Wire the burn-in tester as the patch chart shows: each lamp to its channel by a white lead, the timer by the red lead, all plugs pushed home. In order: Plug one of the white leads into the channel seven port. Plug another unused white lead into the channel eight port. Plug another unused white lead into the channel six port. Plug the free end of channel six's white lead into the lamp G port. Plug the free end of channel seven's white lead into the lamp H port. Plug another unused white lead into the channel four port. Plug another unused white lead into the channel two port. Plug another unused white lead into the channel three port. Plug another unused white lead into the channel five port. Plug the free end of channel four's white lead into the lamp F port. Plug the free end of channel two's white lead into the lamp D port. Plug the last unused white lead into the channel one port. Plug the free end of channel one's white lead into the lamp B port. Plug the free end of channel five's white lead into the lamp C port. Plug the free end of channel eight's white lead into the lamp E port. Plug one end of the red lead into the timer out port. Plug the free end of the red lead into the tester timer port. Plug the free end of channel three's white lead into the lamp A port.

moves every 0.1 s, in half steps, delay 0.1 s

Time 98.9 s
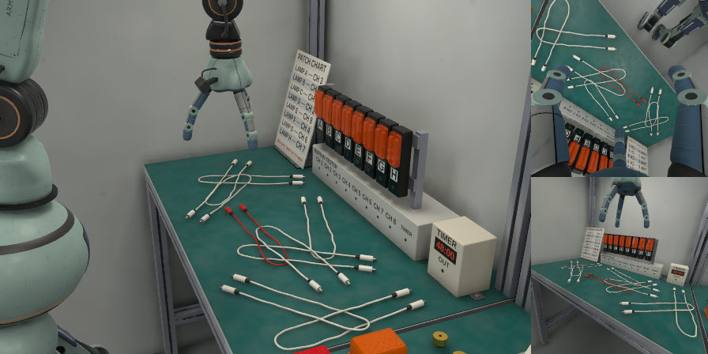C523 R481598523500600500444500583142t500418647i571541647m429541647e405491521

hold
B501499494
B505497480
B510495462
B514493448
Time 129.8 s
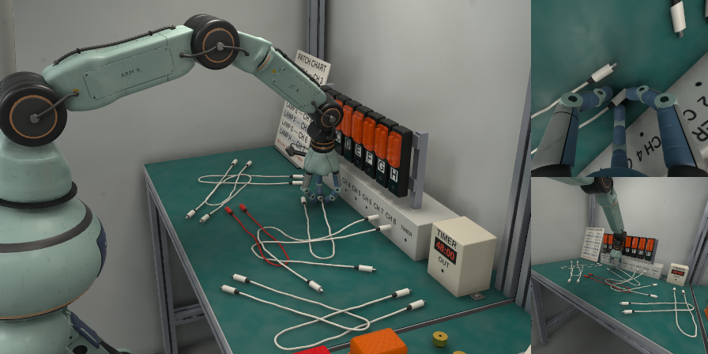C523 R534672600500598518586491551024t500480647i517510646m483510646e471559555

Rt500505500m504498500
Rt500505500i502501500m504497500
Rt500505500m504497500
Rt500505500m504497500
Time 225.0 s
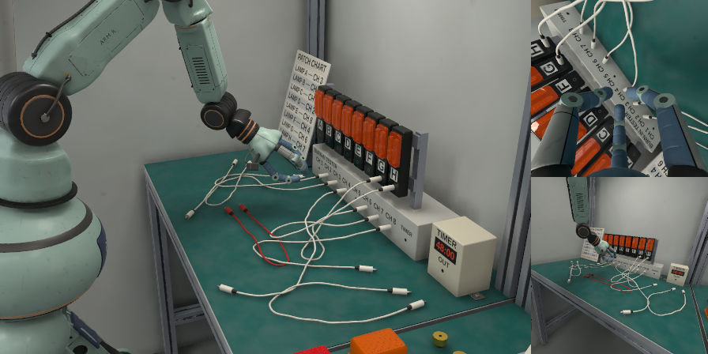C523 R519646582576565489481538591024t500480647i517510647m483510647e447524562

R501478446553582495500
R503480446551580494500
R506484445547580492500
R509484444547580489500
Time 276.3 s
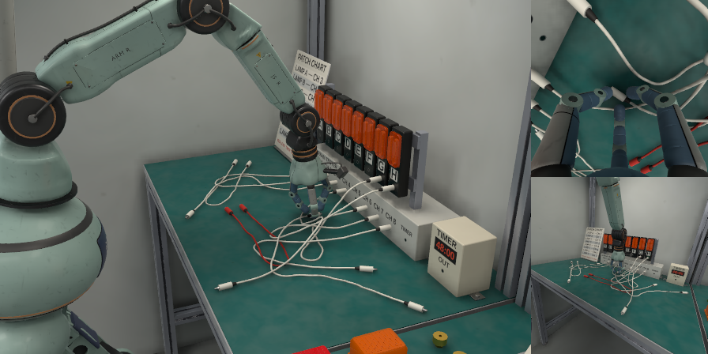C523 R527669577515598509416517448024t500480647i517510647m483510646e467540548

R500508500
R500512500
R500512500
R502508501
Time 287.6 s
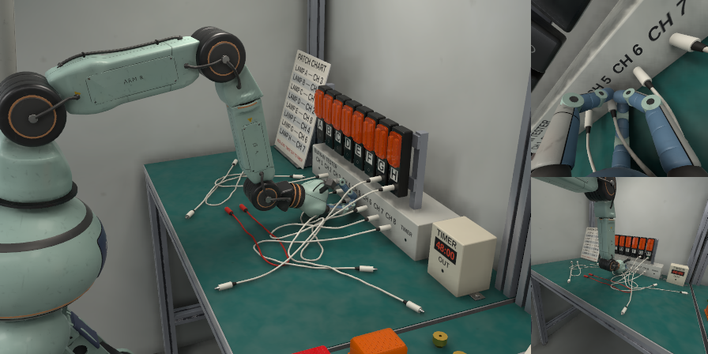C523 R550669583590531532481591464004t500482646i504496642m500506646e473564552

R482504496
R488502497
R491502499t500504499
hold
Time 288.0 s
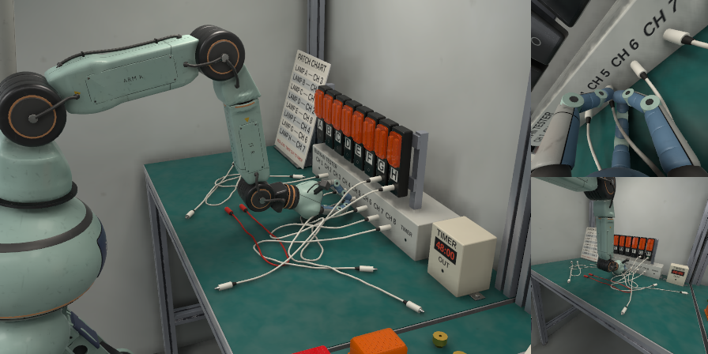C523 R547669582589531532481591464004t500483646i504495643m500506646e473564552

Rm505491496
R500500500i496505500
Rt500504498
Rm506491496
Ri496504500
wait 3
Rt500504498
Rt500498501i498506503m500494500
hold
Ri497505503
Rt500506498i494503498m509490494
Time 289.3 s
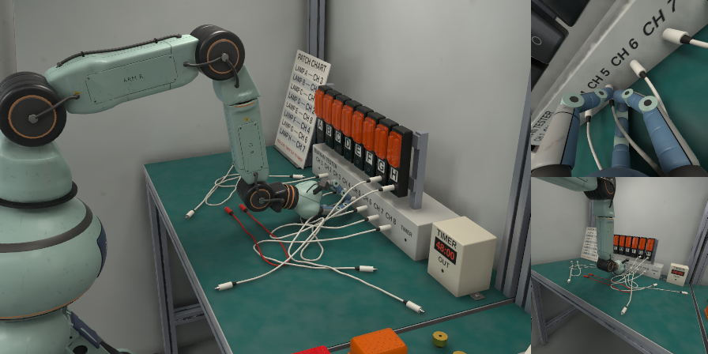C523 R547669582589531532481591464004t500481647i503496645m498506649e473564552

Ri495501497m510490493
R501500498t500504498i501504499m504494495
R501498498t500498500i511510502m491501498
R501498498t500495500i516516502m483506498
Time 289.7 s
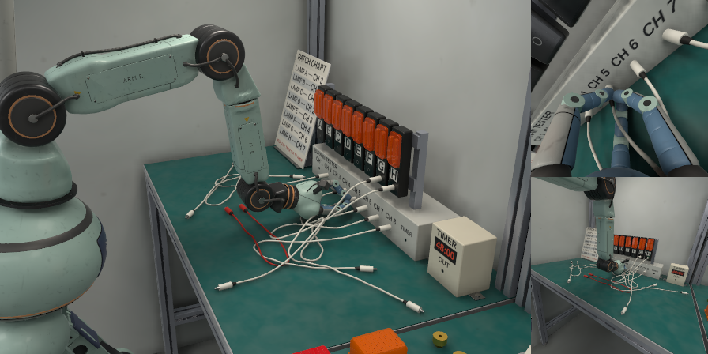C523 R547669582589531532481591464004t500483646i505496644m497506648e473564552

Rt500494501i517514503m483506499
Ri513512501
Rt500498500i509509501m492504501
R500500504503504507500i506507500m493504501
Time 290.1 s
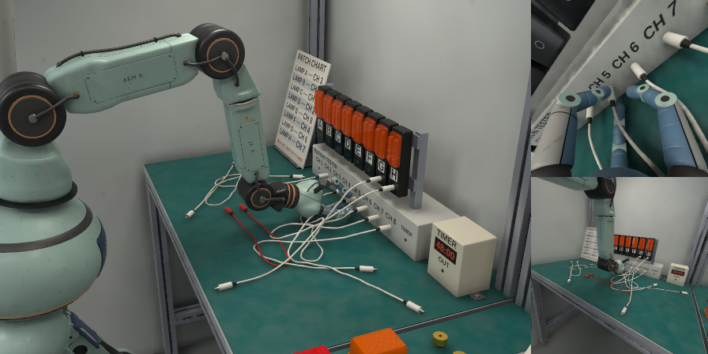C523 R547668582589531532481591464028t500477647i520512646m484509646e473563552

R499498509508510514500m494505501
R501494510510512518500m495504500
R501492510507512519500m497503500
R503492511507512519500i500500501m501500500
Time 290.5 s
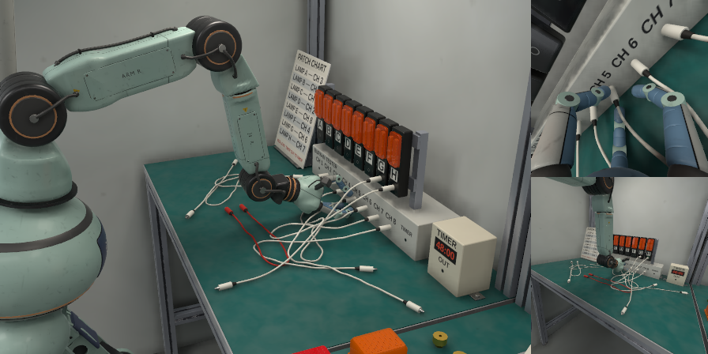C523 R548668583588539528470590470036t500477646i524516646m478513647e472560553

R503494511508510517500i499498501m502499500
R500496507505506510500i497497500
Ri496496500m502499500
Rm501499500
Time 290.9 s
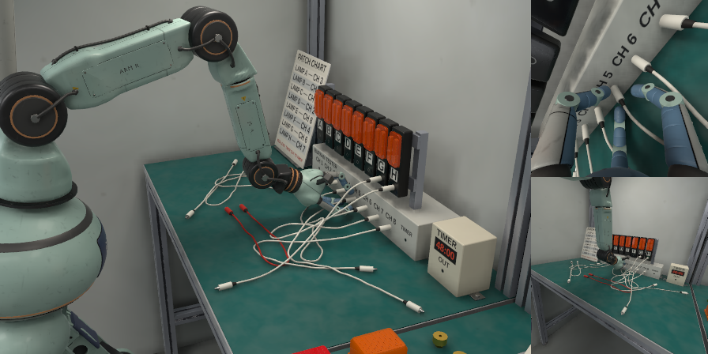C523 R548667585585546525459588476033t500477646i522513647m479512646e470555555

hold
hold
R504500500499500502500i499499499
R509500501t500505498i493496497m506496497
R509500501t500501500i499499500m501500500
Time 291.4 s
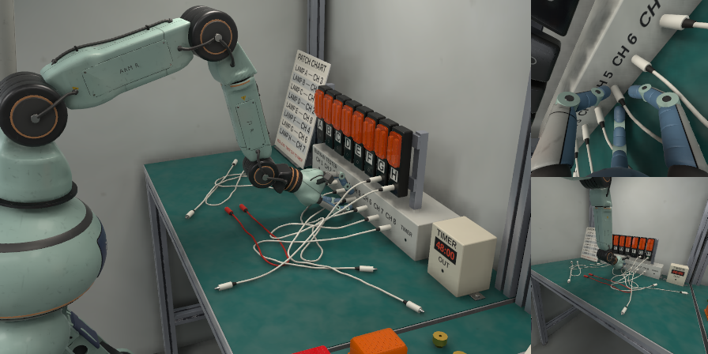C523 R548667585585547525459588475030t500477646i520511646m480512646e470555555

R506502501t500506498i492496497m507496497
R504500500t500510496i487492494m513492494
Rt500501500i498499500m502499500
Rt500495502i506504503m494503503
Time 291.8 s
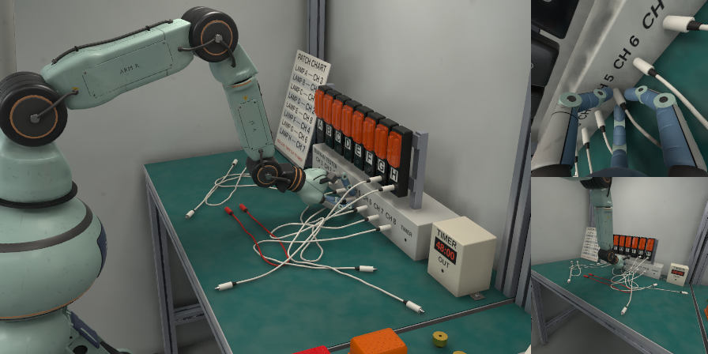C523 R550667585585547525458588475015t500483644i512507644m487508644e470555555

Rt500497502i501501502m499501502
Rt500511496i486492493m513492493
Rt500522489i473485482m526485482
Rt500501502i502501502m498501502
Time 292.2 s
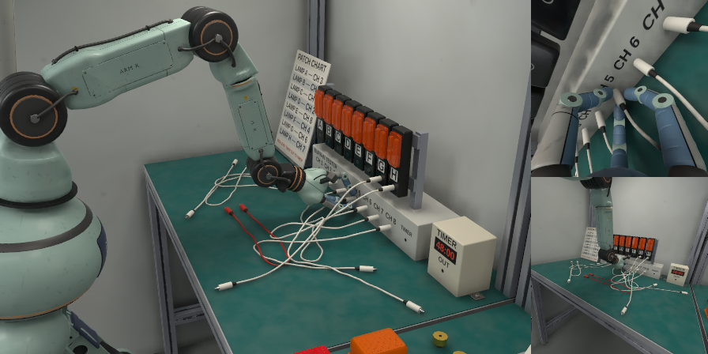C523 R550667585585547525459588475009t500486644i510505644m489506644e470555554

Rt500502500i495498498m505499499
Rt500511494i484491489m516492490
Rt500521486i472484477m528485478
Ri473485478
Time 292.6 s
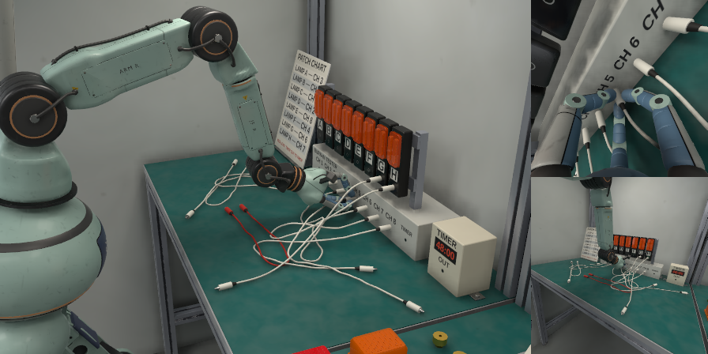C523 R550667585585547525459588475009t500487645i510505645m489506644e470555555

Rt500518489i474486479m526486480
hold
hold
R502502501
R505500503
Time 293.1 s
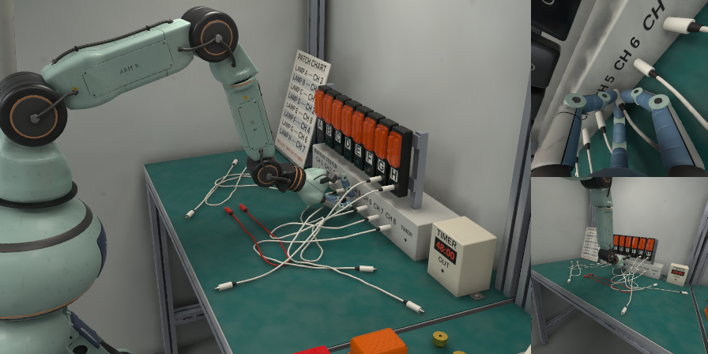C523 R550667585585547525459588476007t500488643i509505644m490505644e470555555

R508500503
R511500505
R513502506
R516502505
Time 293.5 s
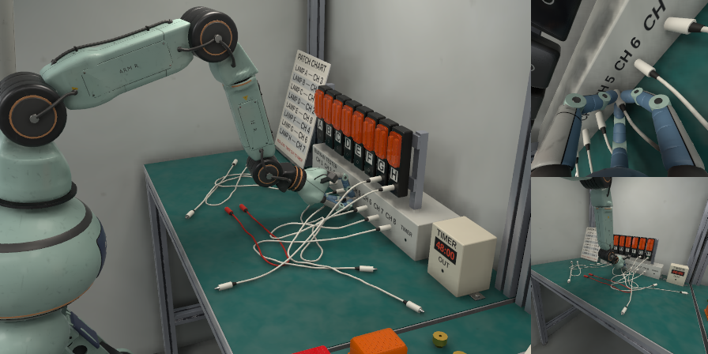C523 R550667585585547525458588475007t500488643i509505644m490506644e470555555

hold
R513500506
Rt500515491i474486479m526485479
hold
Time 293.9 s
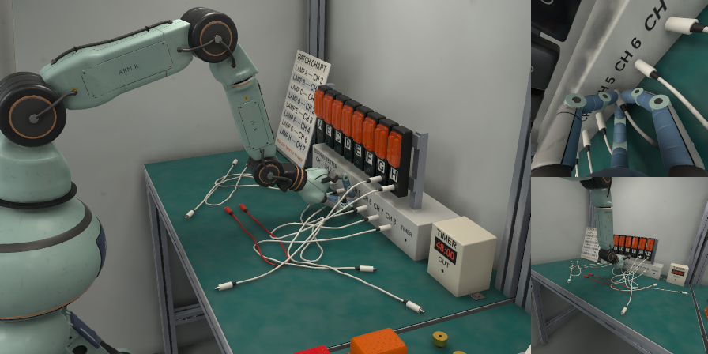C523 R550667585585547525458588475007t500489642i509506644m490507644e470555554

hold
R505500503
R500500500
R496500500
R494500499
hold
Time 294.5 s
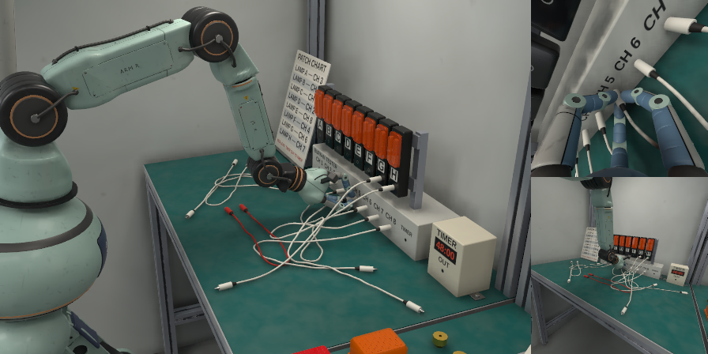C523 R550667585585547525459588475007t500488643i509505644m490506644e470555555

hold
Rt500509496i485493491m514492491
Rt500501500i499500500m501500500
Rt500498500i502501500m498501500
Rt500497500i503502500m497502500
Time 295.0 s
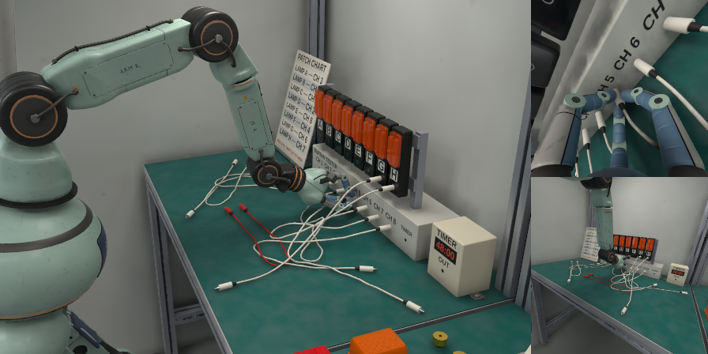C523 R550667585585547525459588475011t500486644i511505645m488506645e470555555

Rt500498499
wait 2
R500500500t500498501i504503501m497502501
R487496494499500502500t500496502i505503501m496503501
R464488487497500508500t500496503i505503502m496503502
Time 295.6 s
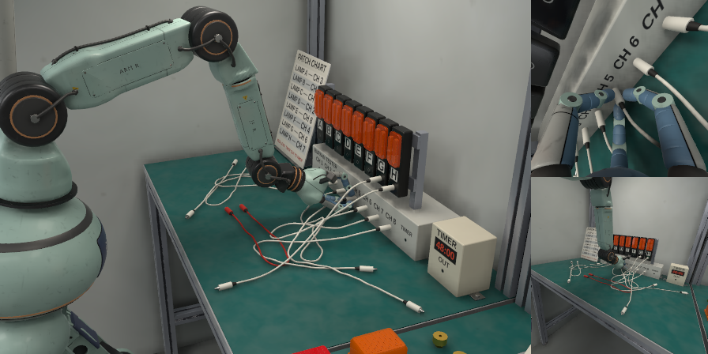C523 R549667585585547525458588475018t500483644i515508645m485508645e470554554

R440474475485492509500t500497502m497502502
R423456461465478511500t500498501i502502501m498501501
R416448450447464509500
R424452448435452506500t500499500
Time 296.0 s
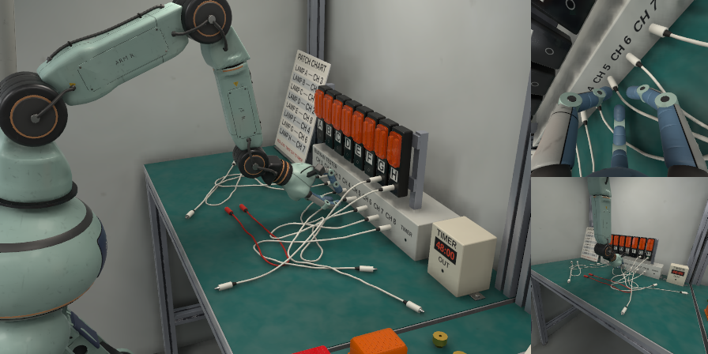C523 R535660579579557524457579456026t500479646i518510646m482510646e464537550

R433458444429442505500t500502499i497498499m503498499
R440460441427438504500t500507497i491495496m509495496
R441464435429436505500t500503499i496498498m504498498
R443466433430434506500t500507498i491495496m509495496
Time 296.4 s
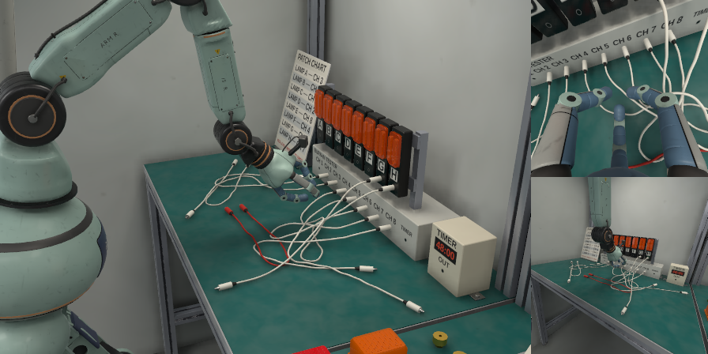C523 R522652568569569522480548415021t500481645i516509645m484509645e458524544

R445470430432432507500t500498501i501500501m499500501
R444474427435430509500t500496502i505503503m495503503
R445478426439430511500
R446480421441428515500
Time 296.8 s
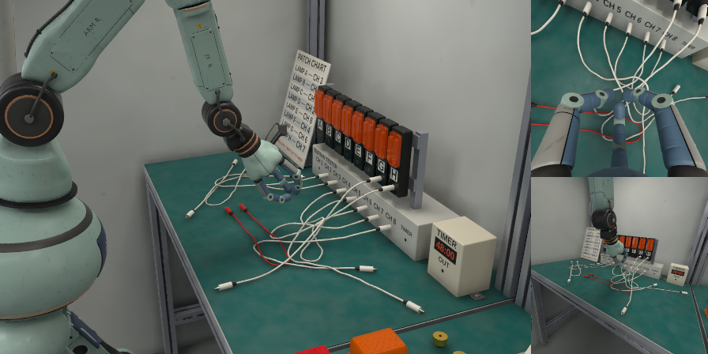C523 R508645551554583515532496405018t500481646i514508645m486508645e447509532

R447486419444428522500
R448490418449428529500
R452496418454428535500
R457502419463430536500
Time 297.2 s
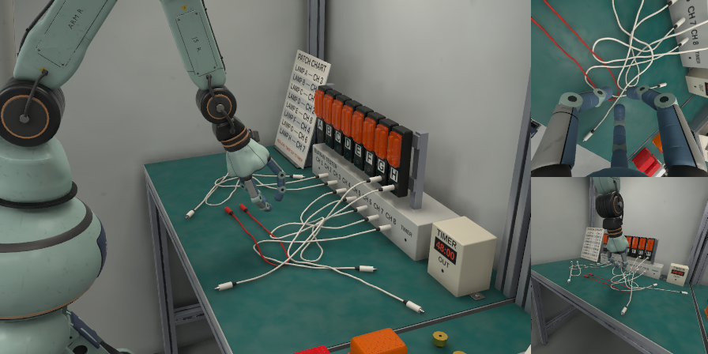C523 R496643534534594505578475442024t500480647i517510647m483510647e440503525

R459508418471430536500
R458516417478428536500
R460530416484428537500
R466546422490428539500
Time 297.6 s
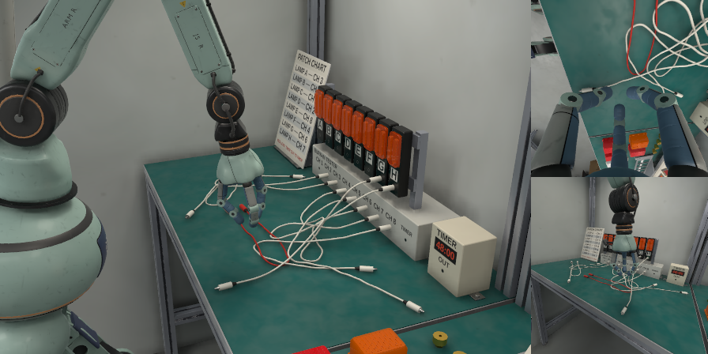C523 R486646516509600497599491495024t500480647i517510647m483510647e444505519

R476560436494434536500
R489566458498450529500
R498560477501468522500
R503538492501486510500
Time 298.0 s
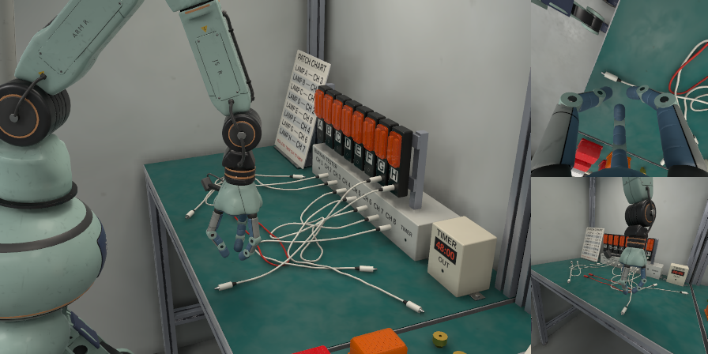C523 R481658505487599494592514536024t500480647i517510647m483510647e457516514

R502518497
R500506500
hold
hold
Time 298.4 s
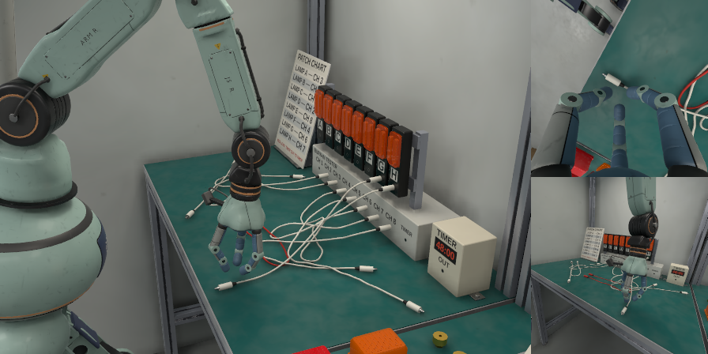C523 R481662504485599493590517540024t500480647i517510647m483510647e459518514

hold
R492510497499500502500
R484518495499498502500
R482520496
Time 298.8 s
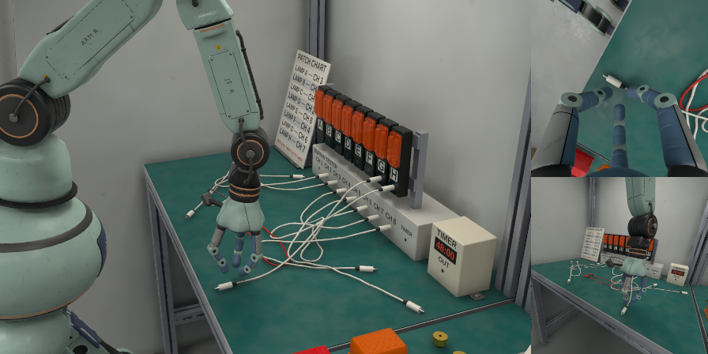C523 R480664504484598493590517540024t500480647i517510647m483510647e460520514

R482520496
R488520497
R497516498
R500508500
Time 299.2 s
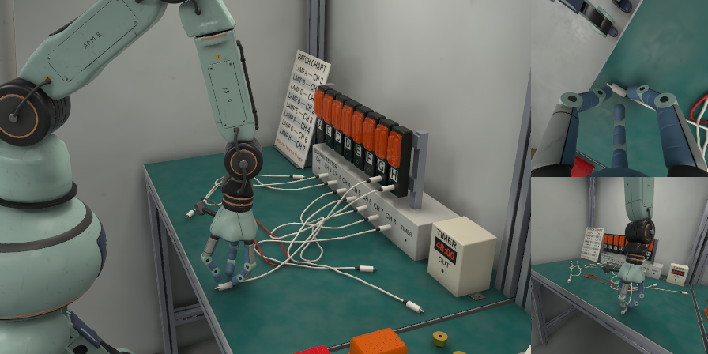C523 R477668503484598493590517540024t500480647i517510647m483510647e462522513

hold
hold
R499506502499498502500
R498514503
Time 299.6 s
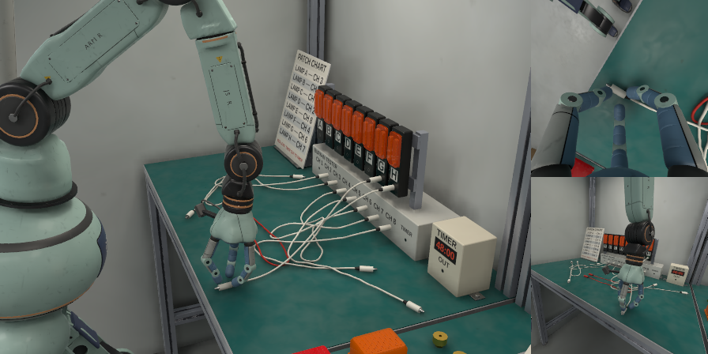C523 R477669503484598492590518541024t500480647i517510647m483510647e463523513

R500516504
R500512500
R497508498
R495508497
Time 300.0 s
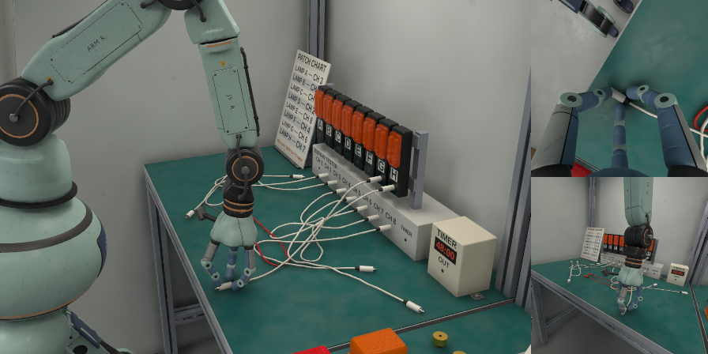C523 R477671503483598492589519541024t500480646i517510647m483510647e464524514

R493508496
R493510496501500498500
R495510497t500498502
Rt500502502i496497500m504498500
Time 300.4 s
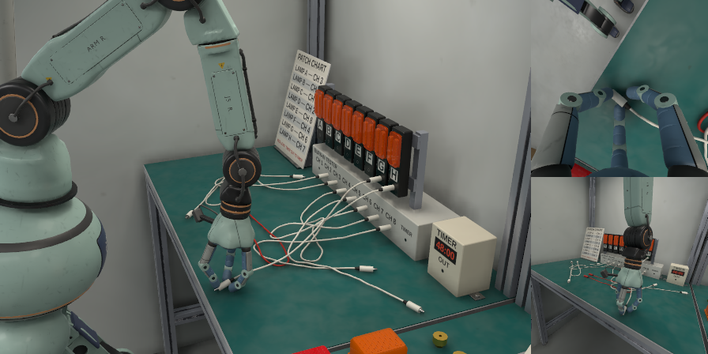C523 R475671503483598492589518541023t500481645i517510647m483510647e464525513

Rt500498501
Ri496497500m504497500
Ri495497500m505497500
Ri495498500
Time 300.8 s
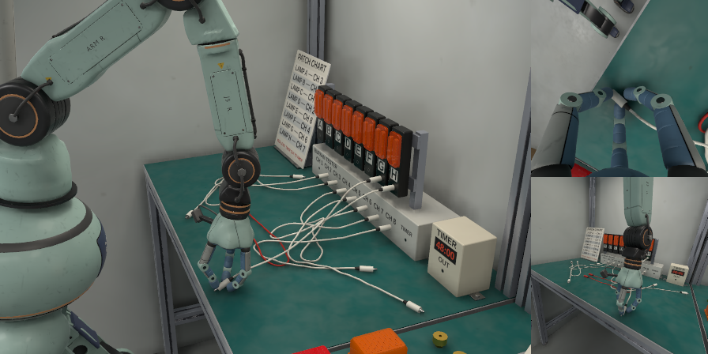C523 R475671503483598492589518541017t500480645i513507647m487507647e464525513

Rt500498501i495498500m501500500
Ri499500499m502499499
Rt500504499i493496495m509495495
hold
